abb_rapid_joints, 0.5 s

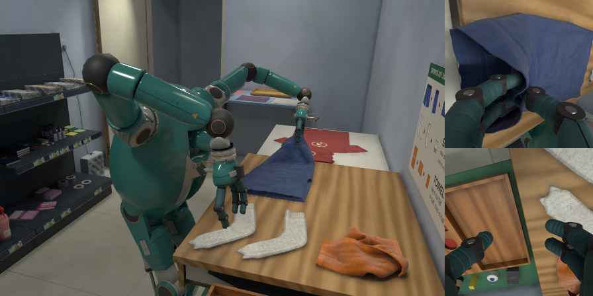R joints -12 135 18 106 124 -57 -65, 449 -382 1023, 18 1 -98, 1 100 1, 59, tips 0 -38 146, 12 37 147, -12 38 146. L joints 68 111 -77 85 -29 74 -105, 378 494 967, 11 -59 -80, 14 -79 60, 0, tips 0 6 146, 12 -4 148, -12 -4 146. Torso joints 457. Base. Camera 776 -1109 1476, -42 85 -33, 89 45 3
T_ROB_R: MoveAbsJ [-12.1,135.0,17.9,105.8,123.6,-56.9,-65.3], vmax, fine, tool0;
T_ROB_R: g_MoveTo 58.7;
T_ROB_R: Set_thumb [0.0,-38.3,145.5];
T_ROB_R: Set_index [11.5,37.4,146.7];
T_ROB_R: Set_middle [-11.5,37.5,146.5];
T_ROB_L: MoveAbsJ [67.5,111.0,-77.4,85.0,-28.8,74.1,-104.6], vmax, fine, tool0;
T_ROB_L: g_MoveTo 0.0;
T_ROB_L: Set_thumb [0.0,5.5,146.3];
T_ROB_L: Set_index [11.5,-4.2,147.5];
T_ROB_L: Set_middle [-11.5,-3.9,146.2];
Set_torso [456.5];
Set_base [0.0,0.0,0.0];

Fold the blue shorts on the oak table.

T_ROB_R: MoveAbsJ [-12.1,134.9,17.9,105.8,123.6,-56.9,-65.3], vmax, fine, tool0;
T_ROB_R: g_MoveTo 59.0;
T_ROB_R: Set_thumb [0.0,-38.6,145.5];
T_ROB_R: Set_index [11.5,37.3,146.8];
T_ROB_R: Set_middle [-11.5,37.9,146.5];
T_ROB_L: MoveAbsJ [74.0,113.6,-65.2,99.0,-46.1,76.8,-79.2], vmax, fine, tool0;
T_ROB_L: Set_thumb [0.0,-22.0,129.1];
T_ROB_L: Set_index [11.5,18.0,135.2];
T_ROB_L: Set_middle [-11.5,15.4,136.2];
Set_base [0.0,-0.1,0.0];
